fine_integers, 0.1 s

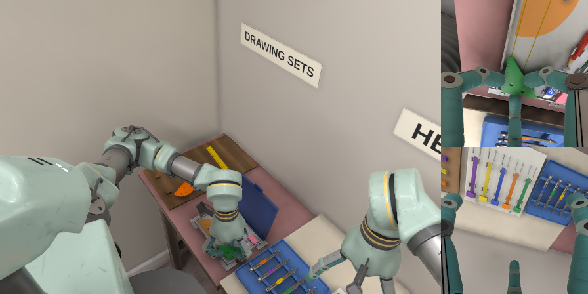R 482 9 895, 0 0 -100, 0 100 0, 142, tips 0 -82 147, 71 41 147, -71 41 147. L 347 271 686, 0 -12 -99, 57 82 -10, 29, tips 0 22 133, 20 -11 132, -19 -10 132. Base. Camera 139 -168 1505, 29 68 -67, 91 -41 -2
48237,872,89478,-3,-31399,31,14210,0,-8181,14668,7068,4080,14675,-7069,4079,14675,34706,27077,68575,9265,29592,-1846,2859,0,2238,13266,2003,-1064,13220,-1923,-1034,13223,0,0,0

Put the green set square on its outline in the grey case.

48238,860,89478,-4,-31398,29,14210,0,-8180,14669,7068,4080,14675,-7068,4079,14675,34715,27079,68247,9261,29583,-1853,1393,0,1929,13126,1709,-787,13055,-1615,-852,13087,5,-18,-1
